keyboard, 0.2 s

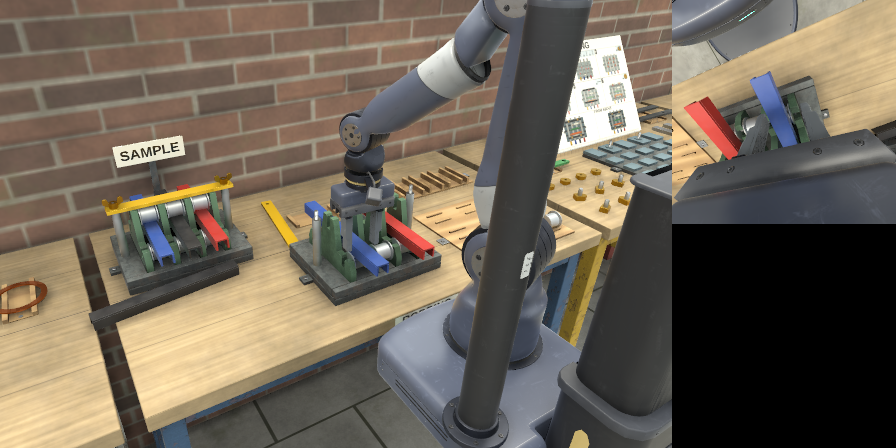R 47 511 833, -1 100 1, -89 0 -45, 48. Base. Camera 633, 0 50 87, 100 0 0

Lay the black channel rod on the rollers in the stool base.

> a44 r10 s4 e8
